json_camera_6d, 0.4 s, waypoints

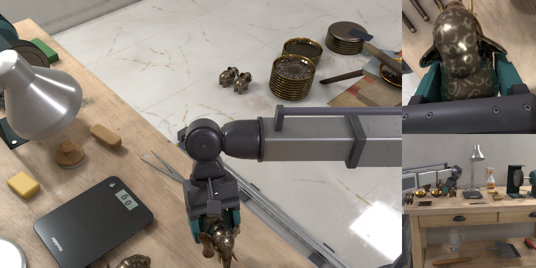R 28 184 855, 12 95 29, -96 19 -19, 67. Camera 1718, 0 -71 -70
{"arm": {"position": [0.028, 0.184, 0.855], "rotation": [0.237, 0.259, -0.936, -0.964, 0.186, -0.192], "gripper": 0.067}}

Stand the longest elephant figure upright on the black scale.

{"arm": {"position": [-0.066, 0.129, 0.902], "rotation": [-0.179, 0.274, -0.945, -0.979, -0.141, 0.145], "gripper": 0.057}}
